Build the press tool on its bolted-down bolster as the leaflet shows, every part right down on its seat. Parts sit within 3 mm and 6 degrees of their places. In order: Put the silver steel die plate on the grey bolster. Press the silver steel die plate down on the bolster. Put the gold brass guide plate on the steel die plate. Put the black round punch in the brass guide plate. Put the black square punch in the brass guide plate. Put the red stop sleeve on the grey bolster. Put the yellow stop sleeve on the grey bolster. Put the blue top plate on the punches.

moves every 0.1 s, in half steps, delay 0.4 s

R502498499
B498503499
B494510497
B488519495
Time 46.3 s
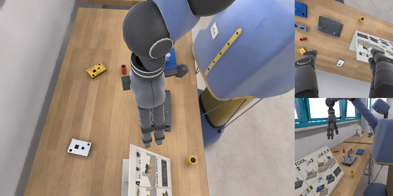C563 R502612301500600500523500403153t500408677i515590678m485590678e508515413

B482528493
B477536491
B473543489
B469548487
B467552486
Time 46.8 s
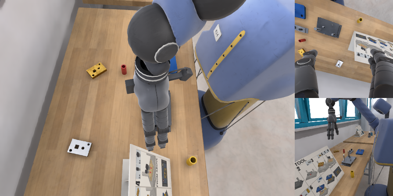C563 R506612298501600500522499403153t500408677i515590678m485590678e512515410

B466554486
B465555486
B465554486
B468551487
B472545488
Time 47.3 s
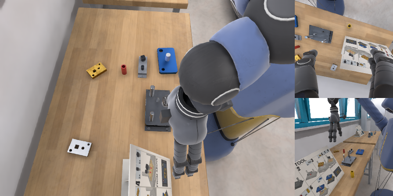C563 R523611281500600500518500402153t500408677i515590678m485590678e532515395

B475539490
B480532492
B486523494
B491513497
hold
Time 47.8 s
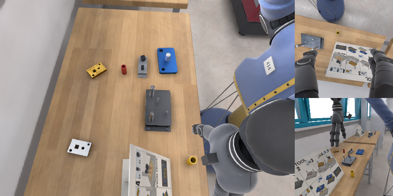C563 R540612263500600500513500401153t500408677i515590678m485590678e555515376

hold
hold
R506498498
hold
hold
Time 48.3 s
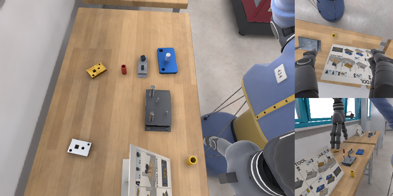C563 R545612257500600500511500401153t500408677i515590678m485590678e564515368

hold
hold
R485498505500490500500t500506500i500494500m500494500
R466498512500478500500t500512500i500488500m500488500
R442498521500464500500t500511500i500489500m500489500
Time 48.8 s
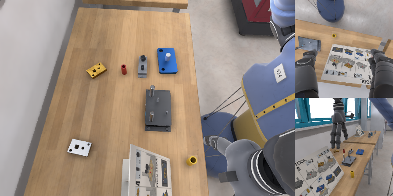C563 R545612257500600500511500401153t500408677i515590678m485590678e564515368

R420498527500452500500t500509499i500490499m500490499
R409498531500444500500t500507499i500489499m500489499e512490504
R403498533501442502500t500506500i500489500m500489500
R403496533499440503500t500506500i500488500m500488500
R403498533499440503500t500507500i500488500m500488500
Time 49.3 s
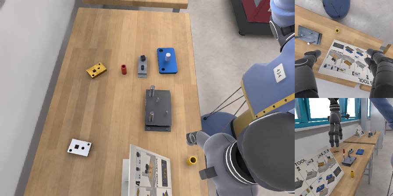C563 R535612261501600500532500405135t500420677i515578679m485578679e564514369

R402498534501440502500t500508500i500495500m500495500
R402498534501440504500t500508500i500495500m500495500e510500475
R403498533499440504500t500509500e508502474
R405498532499440503500t500500501i500497500m500497500e497512474
R403506533501442502500t500509501i500489500m500489500e474528475
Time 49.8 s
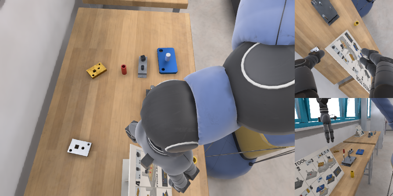C563 R507612270502600500578499438106t500431677i515560678m485560678e567512369

R403516533501442502500t500503500i500499500m500499500e454542478
R408530529499440503500t500506499i500497500m500497500e444550482
R414544527499440504500t500499499i500505500m500505500e441556485
R422556526501440504500e438562488
R430568525501440502500e435566492
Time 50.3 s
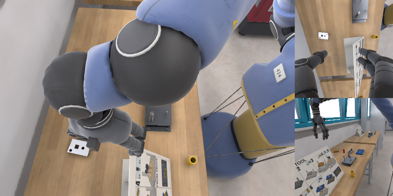C563 R480613279501600500600499490088t500441678i515552678m485552678e566515362

R442580521501442502500e435570498
R449588517501442502500e437572502
R454590515501440502500e439572501
R458594513501440502500e441576502
R462596512501442502500e444580503
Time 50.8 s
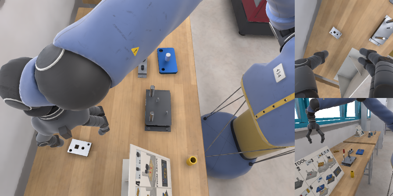C563 R456628287501600500589499546092t500442677i515556678m485556678e551529360

R468596512501442502500e446582505
R474598510501450502500e447586506
R479600508501460502500e448590508
R486596503501472502500e451592511
R494586502501482502500e462576507
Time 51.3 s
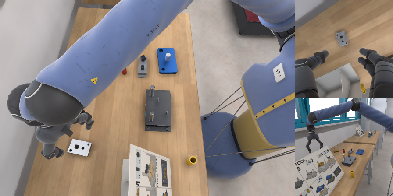C563 R443654291501600500549500587092t500442677i515556678m485556678e536548361

R502564499500488500500
R504538499
R504518499501498502500e489528500
Re493520498
hold
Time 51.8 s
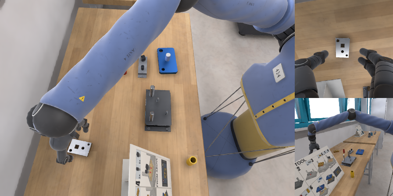C563 R438680293501600500521500598092t500442677i515556678m485556678e523569365

R504498499500500500500
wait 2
R503496497
R505496496
hold
R504496499
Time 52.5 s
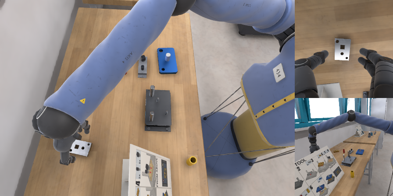C563 R439684293500600500519500598092t500442677i515556678m485556678e521573366

hold
hold
R498512494t500507500i500493500m500493500
R495526491t500512500i500488500m500488500
R495534493t500512500i500488500m500488500
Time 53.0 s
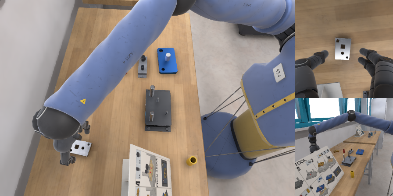C563 R439683293500600500519500598092t500442677i515556678m485556678e521572366

R499530498t500512500i500488500m500488500
R504524499t500512500i500488500m500488500
R504516499t500512500i500488500m500488500
R502508499t500503500i500497500m500497500
Rt500510497i500492498m500492498
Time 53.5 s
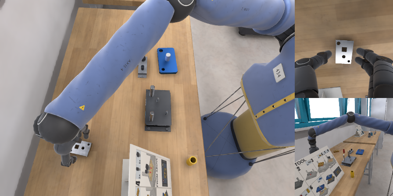C563 R438689291500600500519500598069t500454677i515545678m485545678e520576364

Rt500521494i500484496m500484496
Rt500527491i500479494m500479494
hold
Rt500528491i500477494m500477494
hold
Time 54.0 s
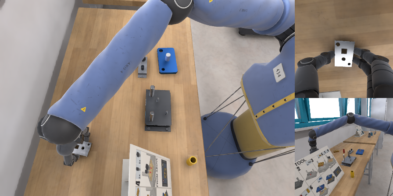C563 R438693292500600500519500598051t500463676i515537678m485536678e519579364

R502496499
R502490499
R502482499
R502464499
R504450499
R504444499
R504452499
R502470499
hold
